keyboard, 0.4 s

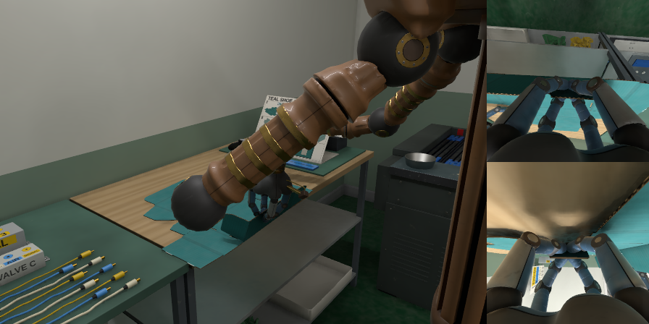R 14 598 1456, -48 69 -54, 21 -51 -84, 10, tips 0 -16 169, 14 -3 169, -1 14 169, -13 1 168. L 62 577 1139, -14 96 23, 13 24 -96, 2, tips 0 11 178, 11 1 177, -1 -10 178, -11 -1 178. Base. Camera 642, 0 33 94, 100 1 0

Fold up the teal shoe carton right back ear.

R> x10 thumb 0 2 -1 index -2 0 -1 middle 0 -2 -1 ring 1 -1 -1 L> s1 z4 thumb 1 23 14 index 28 7 18 middle 0 -35 24 ring -35 -6 25
